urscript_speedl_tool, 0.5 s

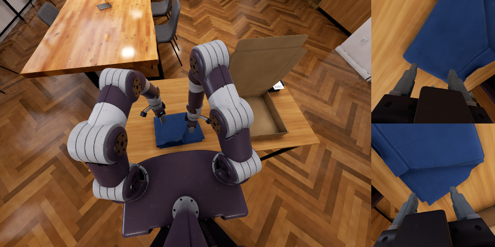R 44 733 358, 0 100 2, 21 -2 98, 70. L -161 724 409, 1 100 -6, 61 -6 -79, 66. Base. Camera 838, 0 89 45, 100 0 0

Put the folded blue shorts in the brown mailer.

speedl(in_tool([0.054, 0.085, 0.009, 0.04, 0.00, -0.23]), a=5) # right
rq_move(65) # right
speedl(in_tool([0.007, -0.029, 0.019, -0.03, -0.02, 0.30]), a=5) # left
rq_move(64) # left
set_base([0.000, 0.000, 0.000])
